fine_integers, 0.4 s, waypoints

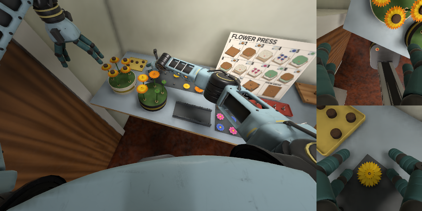R 738 -70 36, 69 18 -70, 25 -97 0, 58, tips 19 -37 131, 19 37 131, -19 37 131, -19 -36 131. L 530 233 280, 0 0 -100, 0 -100 0, 112, tips 19 66 131, 19 -66 131, -19 -66 131, -19 66 131. Base. Camera 122 -9 550, 50 -7 -86, -14 -99 0
73799,-6951,3584,-27819,-3551,-11750,5766,1860,-3695,13133,1857,3690,13119,-1857,3711,13109,-1857,-3644,13084,53049,23323,27970,31414,0,-29,11170,1857,6611,13104,1857,-6613,13101,-1857,-6613,13101,-1857,6614,13101,0,0,0

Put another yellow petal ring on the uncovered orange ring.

73830,-6991,3076,-27831,-3550,-11760,5796,1860,-3711,13050,1857,3723,13071,-1857,3755,13062,-1857,-3670,13086,53059,23333,27962,31419,2,-37,11170,1857,6611,13103,1857,-6613,13101,-1857,-6613,13101,-1857,6615,13101,-4,1,0
